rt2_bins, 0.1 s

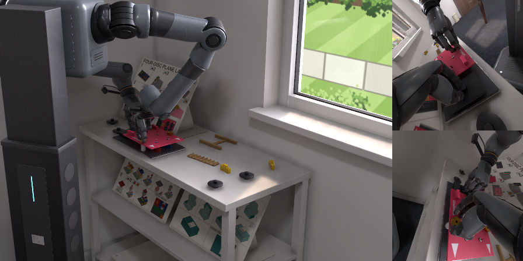R 339 -153 66, 1 -1 -100, 81 59 0, 28, tips 17 24 123, 25 69 124, 6 69 125, -13 40 65. L 481 -46 47, 0 0 -100, 52 86 0, 9, tips 16 -33 123, 24 -58 125, 6 -58 125, -14 -43 56. Base. Camera -1542 -1036 849, 89 31 -34, 33 -94 0

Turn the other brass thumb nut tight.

0 128 129 127 128 128 165 181 128 128 128 128 128 128 128 128 128 128 128 128 128 128 128 128 128 128 255 128 128 128 128 128 128 128 128 128 128 128 128 128 128 128
